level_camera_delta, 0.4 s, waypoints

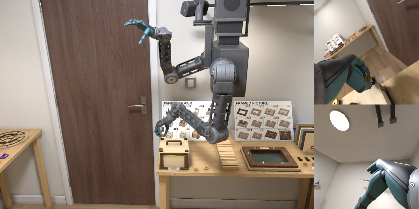R -125 158 1530, -61 34 -71, -48 -88 -1, 96, tips 15 -12 123, 21 106 124, 4 106 125, -13 107 122. L 11 831 1657, -1 100 0, 100 1 -7, 16, tips 15 -32 124, 23 -64 125, 6 -62 125, -10 -43 56. Base. Camera 992, -1 35 94, 100 3 0

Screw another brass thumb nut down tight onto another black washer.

R500499500500501501500t500500500 L500502502500499500485t501488497i499507498m499505498r500500500 B500500500
